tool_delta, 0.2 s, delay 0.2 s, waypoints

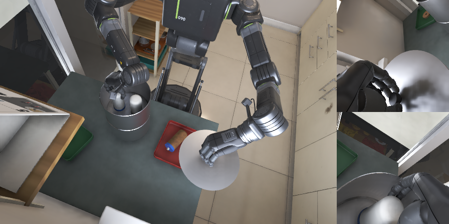R -155 762 498, 0 100 0, -83 0 56, 45, tips 14 16 124, 23 76 125, 6 76 125, -10 43 56, -22 42 51. L 205 666 208, -7 95 -29, 100 9 4, 16, tips 14 -32 124, 21 -63 125, 4 -63 125, -12 -59 122, -28 -61 109. Base. Camera 1028, 8 87 48, 100 -9 0

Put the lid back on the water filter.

R500500500500500530485t504516497i499493499m500492498r500500500l500500500 L500500499500500500485t500485495i500509497m500505498r500500500l500500500 B500500500
